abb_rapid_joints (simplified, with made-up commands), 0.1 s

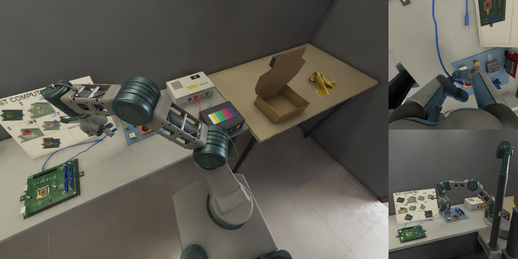R joints -8 -56 41 66 27 74 92, 485 410 147, 8 -10 -99, 59 -80 13, 74, tips 0 28 121, 10 0 154, 0 121 139, -10 0 155. Torso joints 570. Base. Camera 9 144 731, 54 -16 -82, -28 -96 0
MoveAbsJ [-7.6,-56.4,41.5,65.8,26.6,74.4,92.0], v10, fine, tool0;
g_MoveTo 74.5;
Set_thumb [0.0,28.0,121.0];
Set_index [9.9,0.0,154.3];
Set_middle [0.0,121.5,139.3];
Set_ring [-10.4,0.0,154.5];
Set_torso [570.2];
Set_base [0.0,0.0,0.0];

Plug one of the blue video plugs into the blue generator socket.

MoveAbsJ [2.8,-66.4,32.9,75.4,21.4,73.5,95.7], v500, fine, tool0;
Set_index [-5.4,0.0,144.5];
Set_middle [0.0,122.0,138.8];
Set_ring [5.1,0.0,144.8];
